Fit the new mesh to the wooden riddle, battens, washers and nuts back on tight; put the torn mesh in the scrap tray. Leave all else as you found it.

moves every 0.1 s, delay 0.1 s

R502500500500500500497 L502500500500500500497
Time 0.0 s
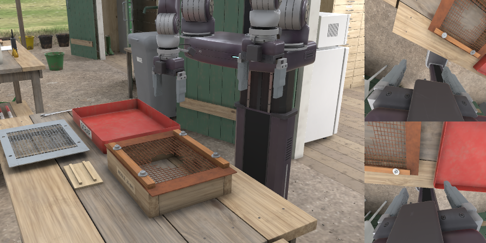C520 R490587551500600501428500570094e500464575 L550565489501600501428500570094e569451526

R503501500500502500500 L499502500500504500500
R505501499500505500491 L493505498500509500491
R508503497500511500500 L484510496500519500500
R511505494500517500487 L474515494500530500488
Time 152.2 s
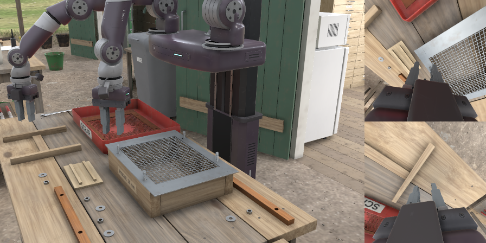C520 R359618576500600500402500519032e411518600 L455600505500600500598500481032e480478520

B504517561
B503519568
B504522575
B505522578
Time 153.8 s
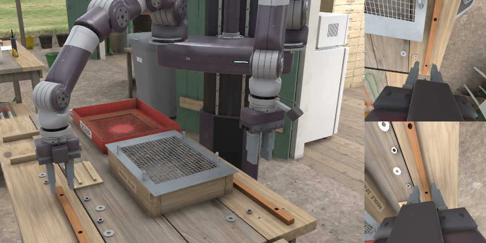C520 R428617458500600500412500453032e452518509 L548600463500600500588500547032e556478490

hold
hold
hold
hold
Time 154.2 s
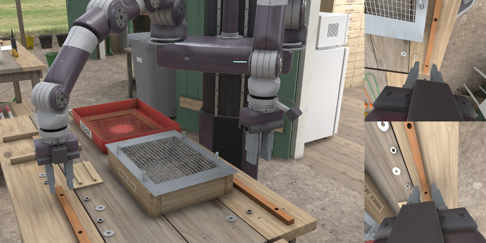C520 R427618458500600500412500453032e452518509 L547600463500600500588500547032e557478490

hold
hold
L499500501
R501500501 L500504502
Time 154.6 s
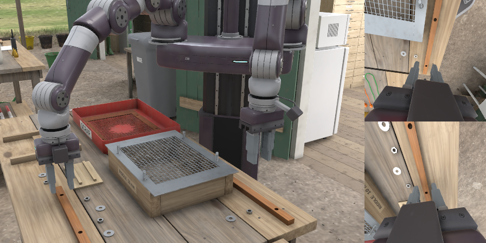C520 R427618459500600500412500453032e453518509 L547600463500600500588500547032e557478490

R502500500 L502511502
R503502499500499500500 L503521502500499500500
R504503499 L504529502
R505504498500498500500 L505533503500498500500
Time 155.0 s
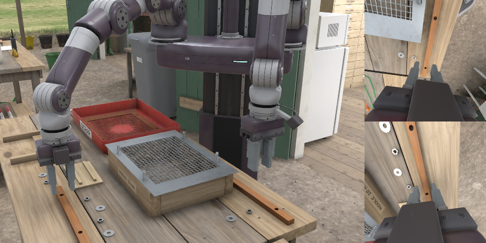C520 R428619458500600500412500453032e453519509 L548608463500600500588500548032e556485487

R505503497 L505532503
R504502499 L504524502499499500500
R502501500 L503515502
L501506502
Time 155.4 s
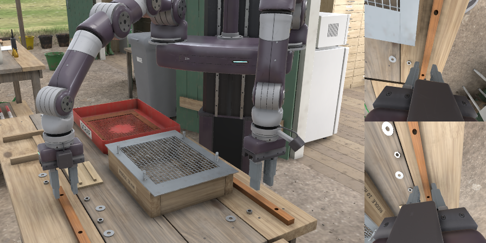C520 R430620456500600500413500451032e454521508 L550619464500600500587500549032e556494483

R500500502
hold
hold
R500502502 L499503501
R500507502 L499508501
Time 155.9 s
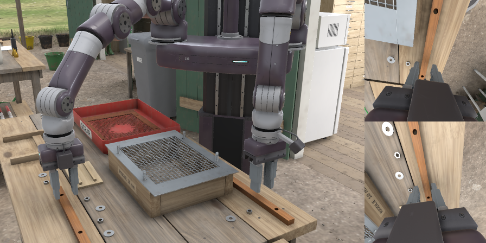C520 R430620456500600500413500451032e454522508 L550620464500600500587500549032e556495483

R500514502 L500514501
R499519502 L500518501500499500500
R499518502 L500518501
R500515502 L499514501
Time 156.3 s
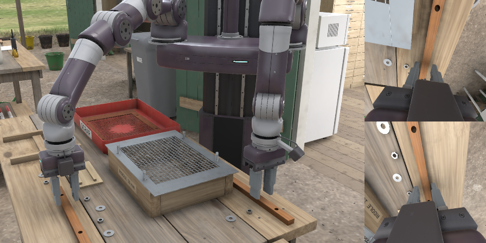C520 R430625456500600500413500451032e454527508 L550625464500600500587500549032e556500481

R500508502499500500500 L499508501
R500504502 L499504501
hold
hold
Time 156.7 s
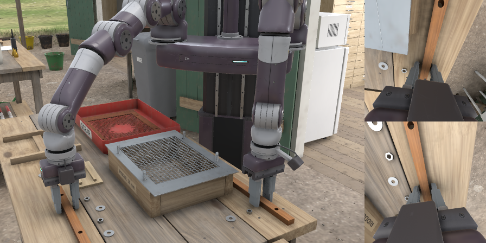C520 R430630456500600500413500451032e455533509 L550630463500600500587500550032e556504481

hold
R500499502500500500468 L500499502500500500468
hold
hold
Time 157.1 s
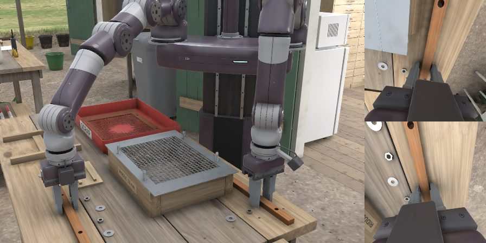C520 R430630456500600500413500451019e455533509 L550630464500600500587500550019e556504481

hold
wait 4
R500498503
hold
hold
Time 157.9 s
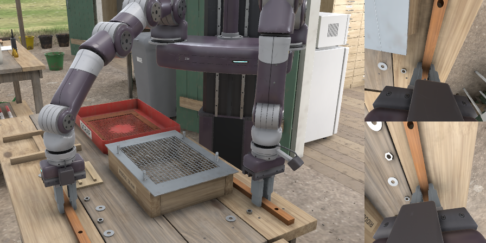C520 R430630456500600500413500451019e455533509 L550630464500600500587500550019e556504481

hold
R500497503 L499493501
R500495503 L499485501
R500492503 L499473501
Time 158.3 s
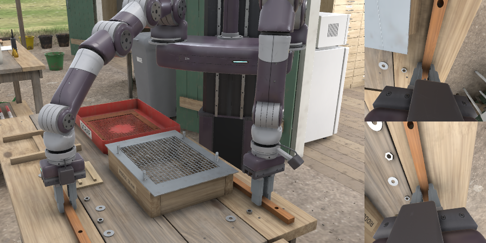C520 R430630456500600500413500451019e455532509 L550628464500600500587500550019e556503481

R501490503 L500463502
R502486504 L499454503
R503484505 L497450506
R507481510 L492455513
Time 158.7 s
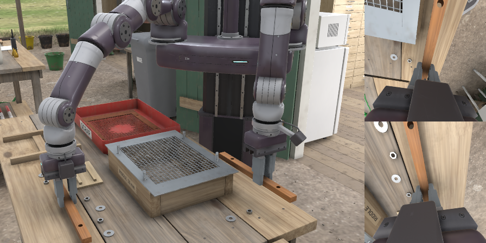C520 R431624457500600500413500451019e455525508 L550610464500600500587501550019e557485486

R513478517 L486465521
R521474524 L478477532
R527472530 L472487540
R530471535 L469493545
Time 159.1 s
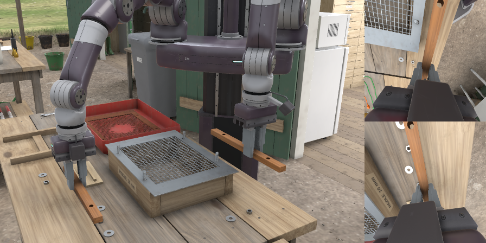C520 R437616463499600499413499451019e457511509 L543599474500600500587500550019e554476494

R531471536501499499500 L468496548
R531472535 L468498548
R529475534 L469500545
R524483528 L474504538
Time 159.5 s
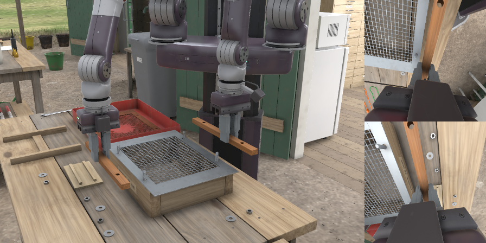C520 R450604478499600499413499451019e463491515 L531598492500600499587500550019e542473505

R518492522 L479508530
R512500513 L486510519
R506504507 L492509510
R502504503 L497506505
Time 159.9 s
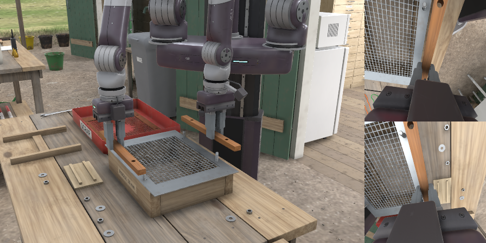C520 R457601485500600500413500451019e468483519 L524601502500600500587500550019e534475512

R500501502
hold
hold
hold
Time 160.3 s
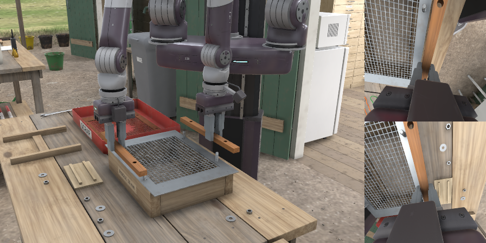C520 R457602486500600500413500451019e468483519 L523602503500600500587500550019e533476512

hold
R499500500
R498500500 L500500501
hold
R499500501
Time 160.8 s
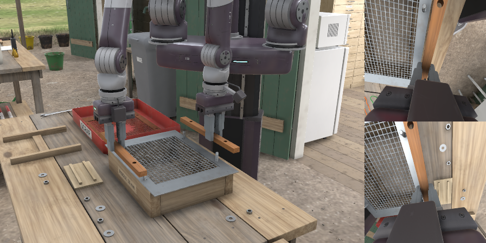C520 R457602485500600500413500451019e468484519 L523602503500600500587500550019e533476512

R500500501499500500500
hold
L499500501
R501500502 L498500501
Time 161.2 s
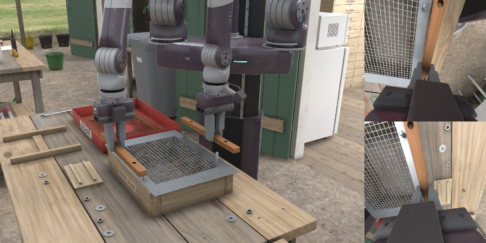C520 R457602485500600500413500451019e468484519 L523602503500600500587500550019e533476512

R502500503 L497500500
R503500504 L496500499
R504501504 L495501499500501500500
R504501504 L495501499
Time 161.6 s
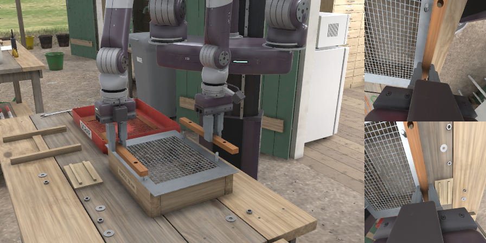C520 R458603486500600500413500451019e469483519 L522603502500600500587500549019e532477511

R504501504 L495501499
R504501504 L494500499
R504501504 L494500499499500500500
R504501503 L494501499
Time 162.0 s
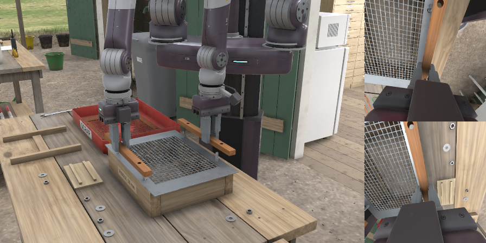C520 R460603487500600500413500451019e470483519 L520603501500600500587500549019e531477511

R504500503 L495501499
R504501504 L495501499
R503501503 L496500499
R503500503 L496500500
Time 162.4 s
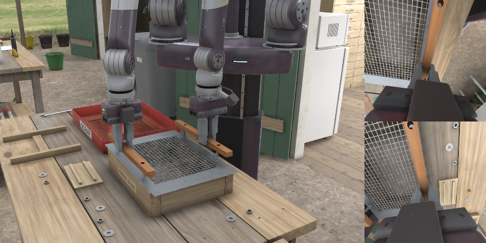C520 R462604488500600500413500451019e470483519 L518604500500600500587500549019e531478511

R502501503 L497501501
R500503502 L499503501
R499504501 L500504501
R500503501500499500500 L499503501500499500500
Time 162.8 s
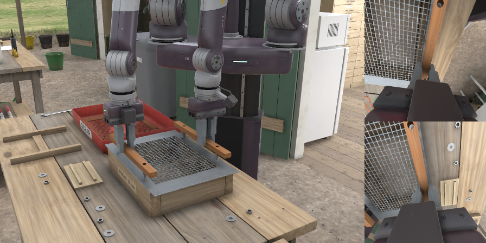C520 R463605488500600500413500451019e471484518 L518605500500600500587500549019e530479511

R500502502 L499502502
R500501502 L499501502
R499502502 L499502502
R499502502501501500500 L500502502500502500500
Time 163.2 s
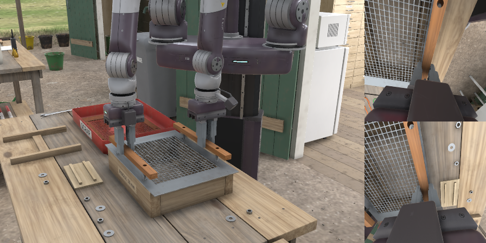C520 R463606488500600499413499450019e471485518 L518606500500600500587500549019e530480510

R498502502501502500500
R499502500 L500501501
R500502501 L500502501
R500502502500499500500 L499503501
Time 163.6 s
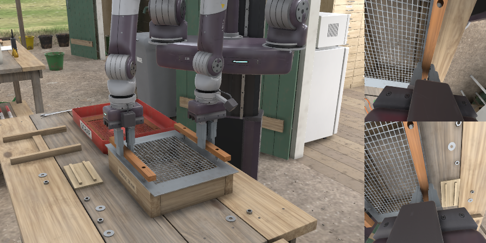C520 R462607488500600500412500452019e471486517 L518607500500600500588500548019e529481510

R500503502 L499504501
R499505501 L499504501
R499506501 L499505502499499500500
R499505501 L499505502
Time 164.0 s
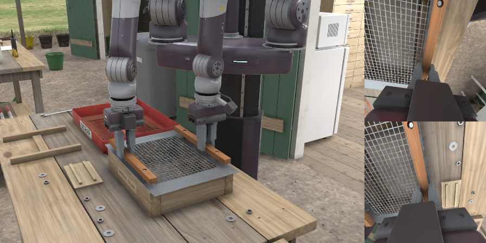C520 R462609488500600500413500451019e470488517 L518609500500600500587500548019e529483510

R500505501 L499505502
R500505501 L500505501
R500504502 L500505501
R499502502 L500503502
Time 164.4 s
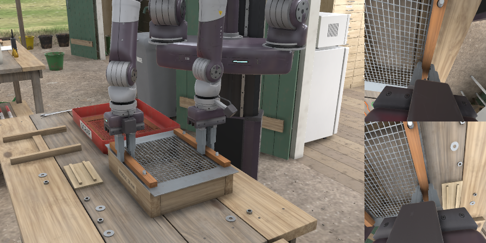C520 R463611488500600500413500451019e470490516 L518611499500600500587500549019e528485509

R499501501 L499501502
hold
hold
R499500501499500500515 L500501501500500500515
hold
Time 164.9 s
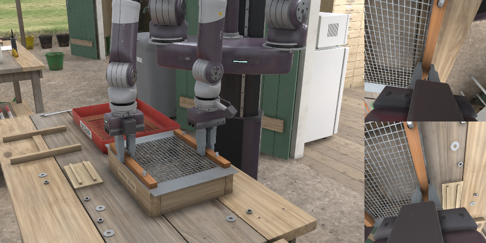C520 R463612488500600500413500451019e470490516 L517612500500600500587500549019e528485509

hold
R500500502
R500499502 L499498502
R500493502500499500500 L499493502500499500500
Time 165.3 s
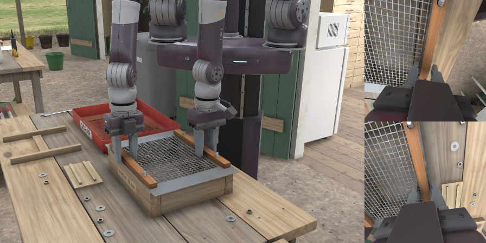C520 R462612488500600500413500451034e470490516 L518612499500600500587500549034e528486509

R499486501500498500500 L500486502500498500500
R499475501500497500500 L500475501500496500500
R499467500500497500500 L500466499500493500500
R497466496500495500500 L501465491500488500500
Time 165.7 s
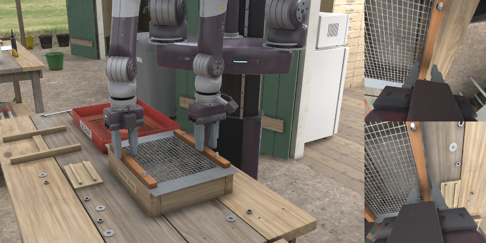C520 R462604488499600500415499448034e471482519 L518604499499600500585501552034e531477511

R495473491500492500500 L504471481500484499500
R491486482500490500500 L507483468500479499500
R489500476500489499500 L508495457500475500500
R487510472500489499500 L511504450500472500500
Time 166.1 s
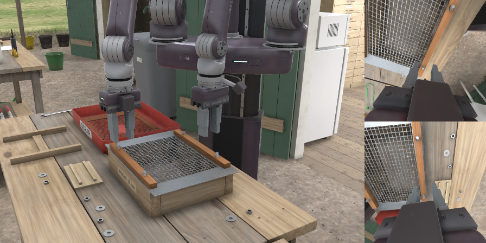C520 R460595482500600499421499438034e470480519 L520594490500600500569500572034e538472507

R487513470500489500500 L511508447500471500500
R487514470500488501500 L512509447500470499500
R487514471499488501500 L513510447499470499500
R487516472499488500500 L512512448499471500500
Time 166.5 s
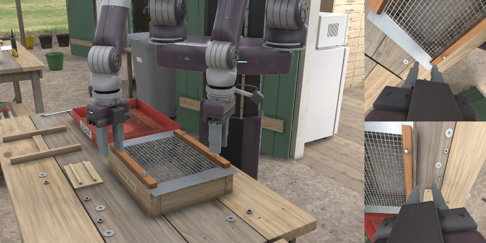C520 R456600471500600500431500427034e468488514 L524597470500600501538499592034e542478497

R488518475499489500500 L510516453499473500500
R491524480499491500500 L508524463499477500500
R493528486499492501500 L506533474499481500500
R496530493499495501500 L503538487499486500500
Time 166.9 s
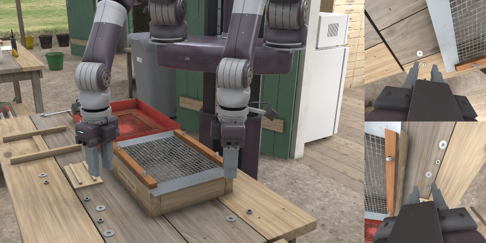C520 R451610459501600500445501417034e465505507 L529606449500600501497499600034e547493485

R498529498499497500500 L501538495499490500500
R499523501499498500500 L499529500499494500500
R499514502 L499519502499497500500
R500506502 L499509502
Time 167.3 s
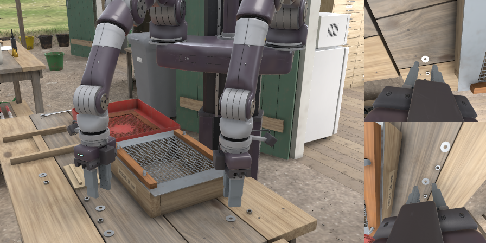C520 R450621457500600500449500414034e465514506 L529620446500600501484499599034e546505482

hold
L499500501499500500500
hold
hold
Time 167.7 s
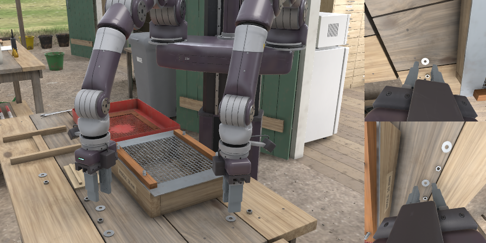C520 R450622457500600500449500414034e465514506 L529622446500600500484500599034e546505482

R499503501 L500502502
R499508501 L500506502
R499514502 L500513501
R499517501 L499517501
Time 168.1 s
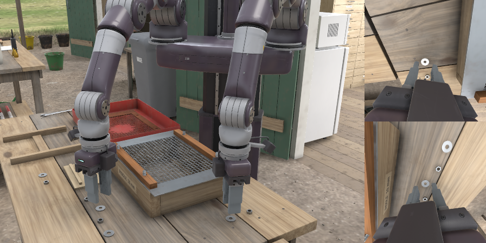C520 R450624457500600500449500414034e465518505 L529624446500600500484500599034e546508482

R499516501 L499516502
R499513501 L499512502
R499508502 L500508502
R500504502
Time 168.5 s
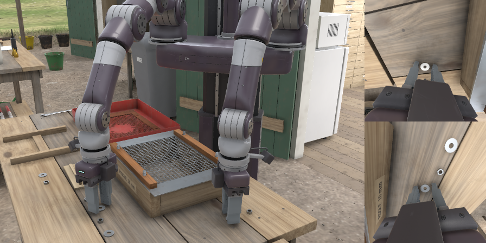C520 R450630457500600500449500414034e465523505 L529630446500600500484500599034e546513481

hold
L499501501
hold
R500502502499500500466 L499501501500500500466
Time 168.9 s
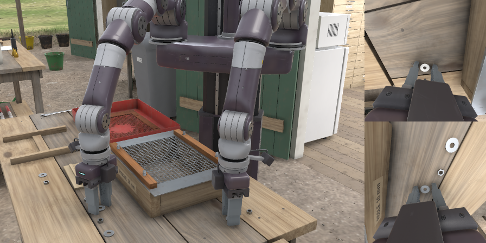C520 R450631457500600500449500414034e465524505 L529630446500600500484500599034e546514481

hold
hold
hold
hold
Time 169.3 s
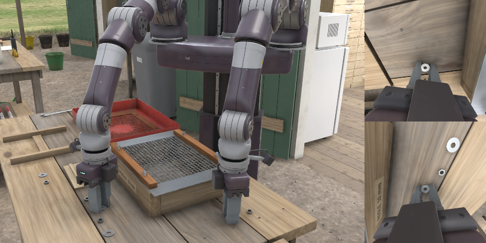C520 R450631457500600500449500414021e465524505 L529630447500600500484500599022e546514481

hold
R499496501500499500500 L500494501499498500500
R499489501 L500486501499496500500
R499476501499498500500 L499472501500493500500
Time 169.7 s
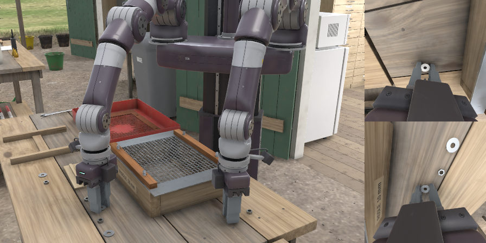C520 R450630457500600500449500414021e465523505 L529629446500600500482500598022e546513481

R501466504500497500500 L500459503500490500500
R501458507500495500500 L500450506500485500500
R502456511501493500500 L499448509501482500500
R504461520501492500500 L497457518501478500500
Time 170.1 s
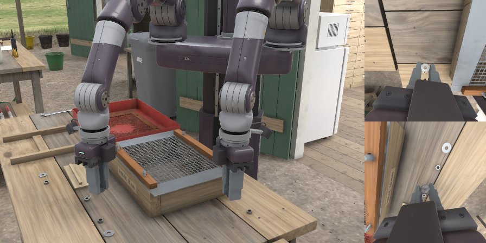C520 R450616458499600499454499411021e465510506 L529612447499600499465501594022e547499483

R506469531501490500500 L495469528501473500500
R508478544501487499500 L494483540501469500500
R510485554501485499500 L493493548501466500500
R512490559501484500500 L492498552501464500500
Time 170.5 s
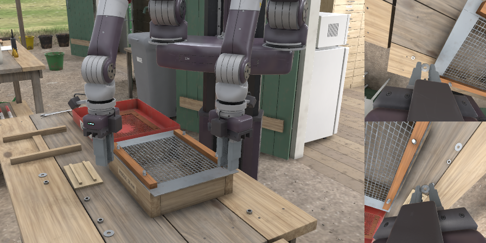C520 R453604472500600499469499405021e466492512 L527601460500600499431501573022e546484491

R512492559501483500500 L492500552501464501500
R510495552501485500500 L492501546501469501500
R508498543501488500500 L494501538501475500500
R506502529501492500500 L496500526501482500500
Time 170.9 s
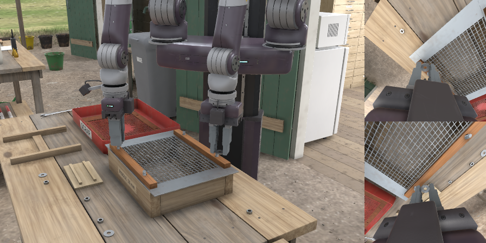C520 R458601494500600499491499400021e467480522 L525601479500600499406500533022e541479500

R503503517501496500500 L497500515500490500500
R501502508 L498500507500496500500
R500501504500499500500
hold
